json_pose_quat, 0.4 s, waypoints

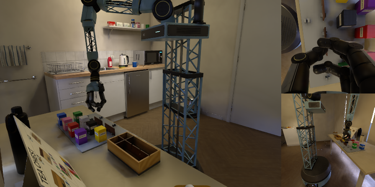R 538 2 116, 7 37 -93, 96 22 16, 11, tips 0 -12 176, 30 -15 154, 0 22 178, -30 -23 134. Base. Camera 648 1061 481, -35 -90 -25, -93 37 -2
{"arm": {"position": [0.538, 0.002, 0.116], "rotation": [0.089, -0.600, -0.777, -0.170], "gripper": 0.011, "thumb": [0.000, -0.012, 0.176], "index": [0.030, -0.015, 0.154], "middle": [0.000, 0.022, 0.178], "ring": [-0.030, -0.023, 0.134]}, "base": [0.000, 0.000, 0.000]}

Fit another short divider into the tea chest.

{"arm": {"position": [0.542, -0.009, 0.098], "rotation": [0.093, -0.580, -0.792, -0.166]}}
